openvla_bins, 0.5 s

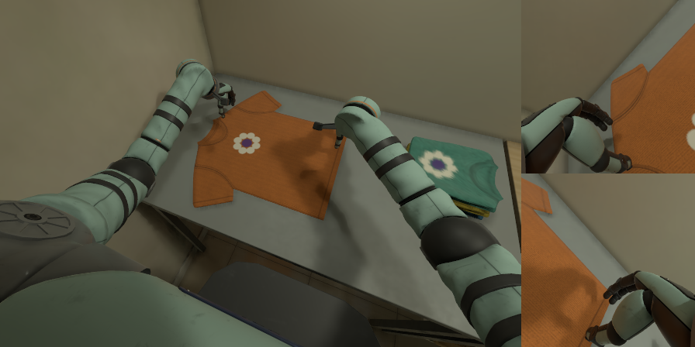R 237 -107 695, 3 52 85, 37 -80 48, 46, tips 13 10 105, 18 68 105, 4 69 105. L -110 -216 766, 3 53 85, -38 79 -48, 48, tips 13 -8 105, 18 -69 105, 4 -69 105. Base. Head 22 53. Camera 588, -4 -53 -85

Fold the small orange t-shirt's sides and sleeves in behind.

128 130 132 127 129 129 138 128 129 128 128 127 128 128 128 128 130 126 142 128 128 128 138 128 126 128 128 128 128 128 128 128 128 128 128 128 128
